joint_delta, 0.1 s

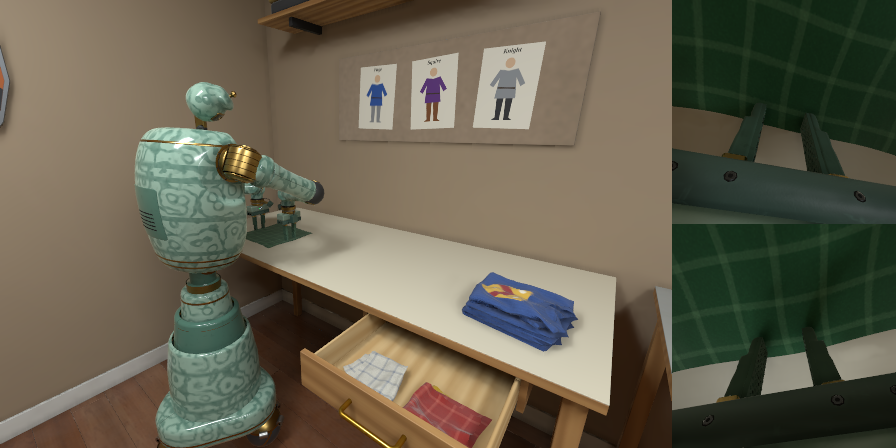R joints 72 9 -91 81 96 -98 15, 451 5 817, 0 -1 -100, 100 0 0, 37. L joints 47 44 -56 101 92 -111 -8, 452 251 817, 0 -1 -100, -100 -1 0, 37. Torso joints 332. Base. Camera -514 -1125 1320, 72 63 -29, 65 -76 -1

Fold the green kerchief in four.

R497500499499496502499500 L497500500499495504498500 B500500500
